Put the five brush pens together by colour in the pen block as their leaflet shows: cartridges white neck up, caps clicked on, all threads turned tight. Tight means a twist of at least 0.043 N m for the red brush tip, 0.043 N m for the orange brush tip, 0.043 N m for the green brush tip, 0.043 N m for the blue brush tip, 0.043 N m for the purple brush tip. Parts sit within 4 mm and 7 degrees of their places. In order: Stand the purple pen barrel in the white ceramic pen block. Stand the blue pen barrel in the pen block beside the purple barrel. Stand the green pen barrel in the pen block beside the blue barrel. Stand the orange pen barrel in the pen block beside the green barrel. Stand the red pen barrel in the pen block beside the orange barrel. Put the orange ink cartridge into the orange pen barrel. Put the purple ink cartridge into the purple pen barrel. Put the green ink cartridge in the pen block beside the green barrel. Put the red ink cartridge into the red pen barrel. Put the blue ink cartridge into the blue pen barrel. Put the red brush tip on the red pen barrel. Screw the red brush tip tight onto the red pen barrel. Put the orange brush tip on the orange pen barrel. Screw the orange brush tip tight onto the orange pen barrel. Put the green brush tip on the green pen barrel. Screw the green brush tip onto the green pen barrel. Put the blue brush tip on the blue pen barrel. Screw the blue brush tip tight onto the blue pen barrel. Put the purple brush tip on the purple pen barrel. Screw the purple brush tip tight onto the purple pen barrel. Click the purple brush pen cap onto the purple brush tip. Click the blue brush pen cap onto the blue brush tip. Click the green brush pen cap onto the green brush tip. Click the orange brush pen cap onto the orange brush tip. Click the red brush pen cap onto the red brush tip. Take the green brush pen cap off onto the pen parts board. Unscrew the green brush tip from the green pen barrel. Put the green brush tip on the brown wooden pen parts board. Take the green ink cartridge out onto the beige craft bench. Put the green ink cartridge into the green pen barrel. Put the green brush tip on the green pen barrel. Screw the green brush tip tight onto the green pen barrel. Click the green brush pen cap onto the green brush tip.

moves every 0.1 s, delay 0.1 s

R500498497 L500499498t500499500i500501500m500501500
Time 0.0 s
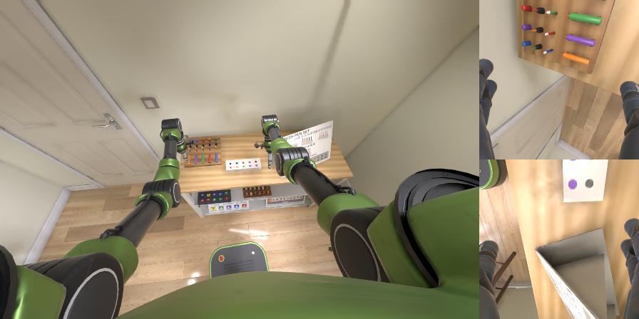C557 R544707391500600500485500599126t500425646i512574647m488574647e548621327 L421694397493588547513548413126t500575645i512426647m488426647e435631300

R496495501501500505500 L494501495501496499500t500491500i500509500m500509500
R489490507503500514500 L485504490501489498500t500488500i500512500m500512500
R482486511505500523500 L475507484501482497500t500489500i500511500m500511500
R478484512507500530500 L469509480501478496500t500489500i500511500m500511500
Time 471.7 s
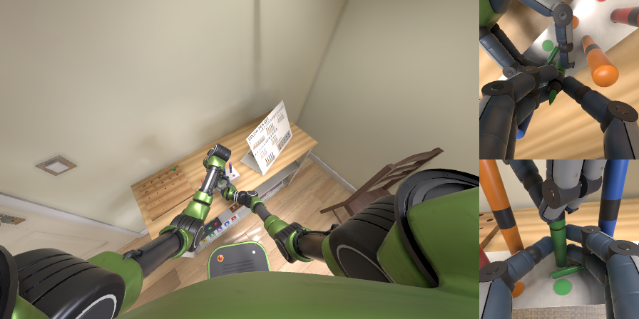C557 R470718359441511580581500559008t500488644i512512646m488512646e548655266 L469706360510599499403510521003t500511645i512490647m488490647e455649273

L501499499500502500500t500494498i500506498m500505498
L502501499500504500500t500500499i500501500m500500501
L502501499500505500500t500501500i500498500m500498500
L501500499500509500500t500502500i500497500m500497500
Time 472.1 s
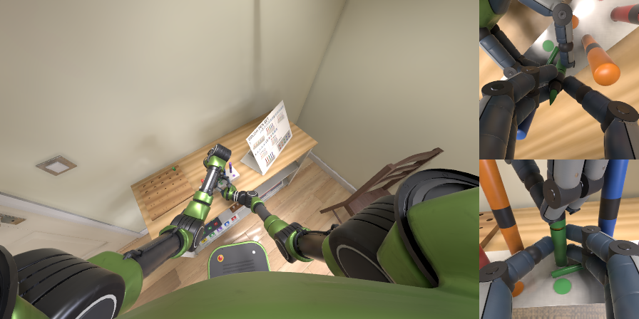C557 R470718359442511580581500559008t500488644i512512646m488512646e548655266 L469706360510599499403510524005t500512645i512490647m488490647e455649273

L501499499500526500500t500503499i500496499m500496499
L501499499500546501500t500507500i500492500m500492500
L501499499499560501500t500508500m500493500
L500499500499564501500t500497500i500505500m500504500
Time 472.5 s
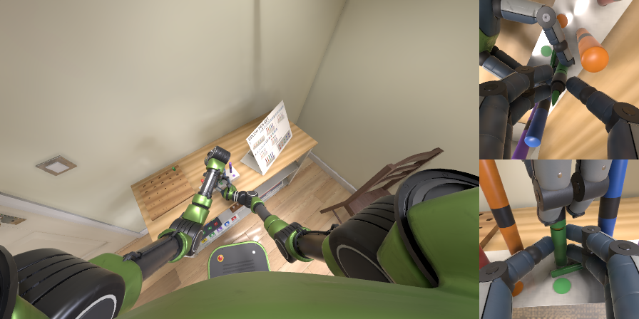C557 R470718359442511580581500559008t500488644i512513646m488512646e547655266 L470706360508599494420510559017t500518645i512484647m488484647e455650270

Rt500522488m500479490 L500500500500565501500t500496500i500506500m500506500
L501500501500562501500t500495500
L501500501501545501500t500495500i500504500m500504500
L500499501501525500500t500498499i500502499m500502499
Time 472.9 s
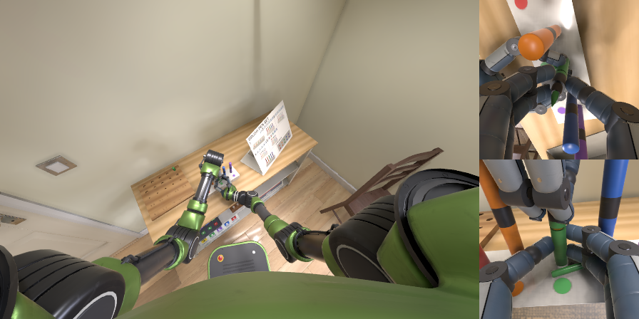C557 R470718359442511580581500559008t500488644i512513646m488512646e548655267 L470706360500599489485511598010t500515646i512488647m488488647e452652265

L499499500500508500500t500493497i500506497m500506497
L499499499500495499500t500490495i500510496m500509496
L499499499500473499500t500489495m500509496
L498499498501452499500
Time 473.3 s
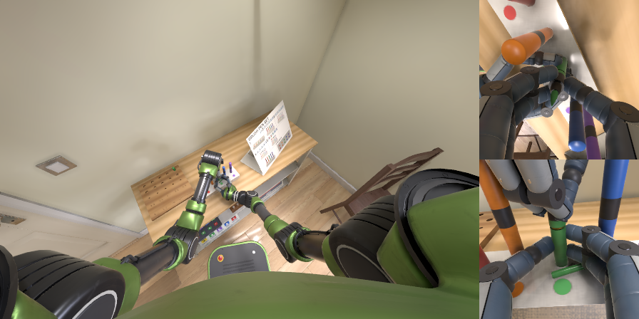C557 R470718359442511580581500559008t500488644i512512646m488512646e548655267 L470706361499599490496510599005t500512644i512490646m488490646e451652265

L498499498501439499500
L498499498502435500500t500490496
L498499498501434500500
L499498498501437500500
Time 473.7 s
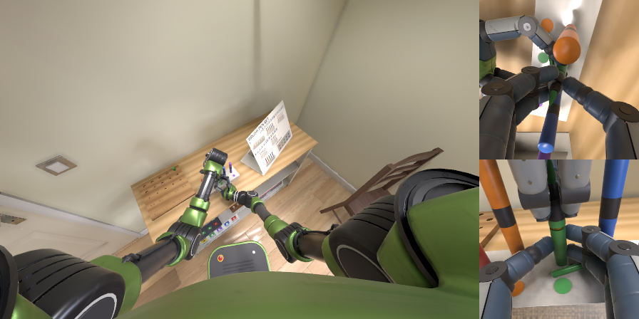C557 R470718359442511580581500559008t500488644i512512646m488513646e548655266 L469707360508599494428510568003t500512644i512491646m488491646e453651268

L499498498501453500500t500495498i500504498m500504498
L500498498501474500500t500502500i500496499m500496500
L500499498500492500500t500508501i500491500m500491501
L501498499500506500500t500508502i500491501m500491501
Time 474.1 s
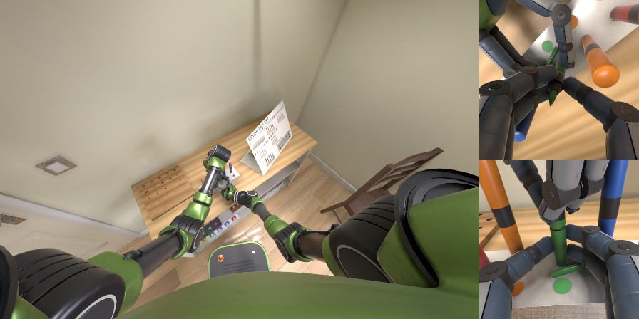C557 R470718359442511580581500559008t500488644i512512646m488512646e547655266 L469707360510599500403510523007t500513644i512489646m488488646e455649272

L502499500499527501500t500506501i500492501m500492501
L502499500499548501500i500497500m500497500
L501500500499561501500
L501499500499565501500t500497500i500504500m500504500
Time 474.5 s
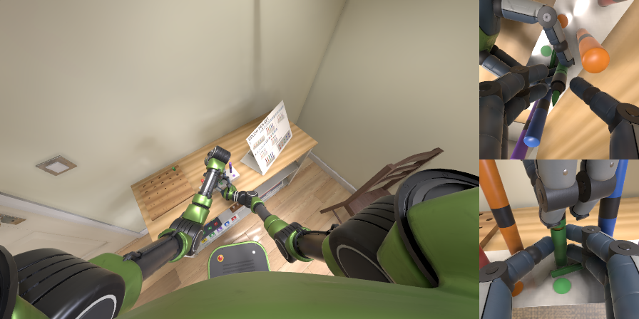C557 R470718359442511580581500559008t500488644i512513646m488512646e547655266 L470706360508599494419510558022t500520645i512481646m488480647e455650270

L501499500500566501500t500497499i500502499m500503499
L501499501500563501500t500497500i500502500m500503500
L500499501501546500500t500496500i500504500m500505500
L500499502501526500500i500503501
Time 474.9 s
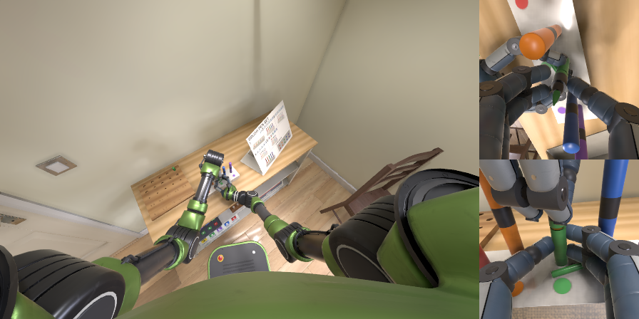C557 R470718359442511580581500559008t500488644i512513646m488512646e548655267 L470706360500599489485511598016t500517645i512483646m488484646e452652265

L500500500501508500500t500496500i500504500m500505500
L500500499500494500500t500496500i500504500m500505500
L499499498500473499500t500496500i500505500m500505500
L498499498500452499500t500501500m500502500
